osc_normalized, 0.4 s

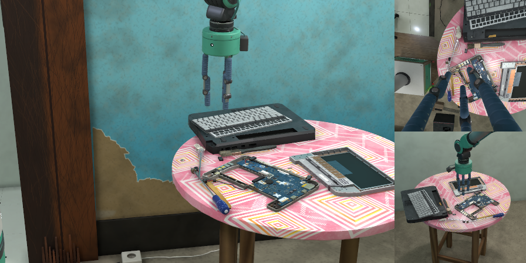R 719 431 206, -1 0 -100, 65 76 -1, 48. Camera 347 -1217 821, 17 91 -39, 98 -18 1

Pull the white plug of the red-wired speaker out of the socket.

[0.206, -0.078, -0.447, -0.009, 0.003, -0.708, 0.75]
